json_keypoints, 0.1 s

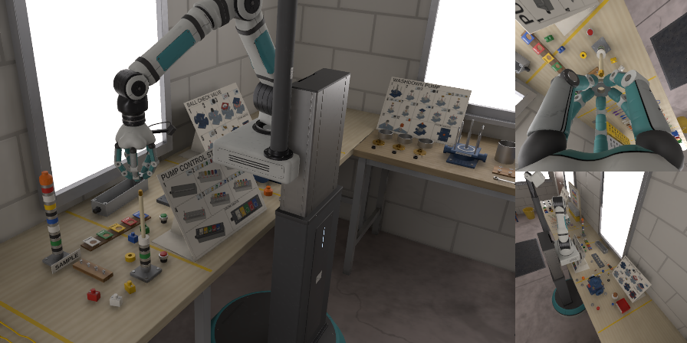R 210 501 1123, 0 -1 -100, 2 100 -1, 25, tips 0 -21 146, 19 -7 146, 12 16 146, -12 16 146, -18 -6 146. Base. Camera -692 1415 1744, 45 -78 -43, -86 -51 4
{"arm": {"points": [210.6, 502.2, 1243.3, 209.7, 478.8, 1123.5, 210.5, 523.8, 1123.1], "thumb": [0.0, -21.3, 146.1], "index": [19.5, -6.9, 145.6], "middle": [11.8, 16.0, 146.2], "ring": [-12.2, 16.3, 145.9], "little": [-18.5, -6.2, 146.2]}, "base": [0.0, 0.0, 0.000]}

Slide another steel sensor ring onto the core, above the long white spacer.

{"arm": {"points": [210.3, 501.8, 1237.3, 209.6, 486.3, 1117.4, 210.1, 516.4, 1117.3], "thumb": [0.0, -5.7, 137.9], "index": [0.4, 0.9, 133.6], "middle": [0.7, -2.9, 133.3], "ring": [-1.2, -2.4, 133.9], "little": [3.4, 1.0, 132.2]}}
